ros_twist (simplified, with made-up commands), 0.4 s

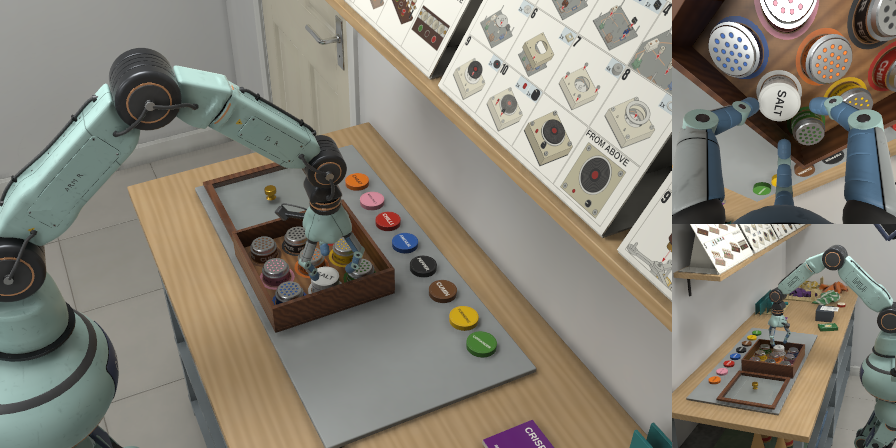R 550 -36 959, 2 3 -100, 93 35 3, 64, tips 0 -40 146, 35 21 146, -34 20 146. Base. Camera 123 -1206 2052, 28 73 -62, 92 -39 -5

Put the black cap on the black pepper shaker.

twist: {linear: {x: 0.210, y: -0.010, z: 0.039}, angular: {x: -0.17, y: -0.23, z: 0.16}}
gripper: {position: 0.064}
thumb: {thumb_x: 0.000, thumb_y: 0.003, thumb_z: 0.000}
index: {index_x: 0.000, index_y: 0.000, index_z: 0.000}
middle: {middle_x: 0.001, middle_y: -0.002, middle_z: 0.003}
cmd_vel: {linear: {x: 0.000, y: 0.000}, angular: {z: 0.000}}
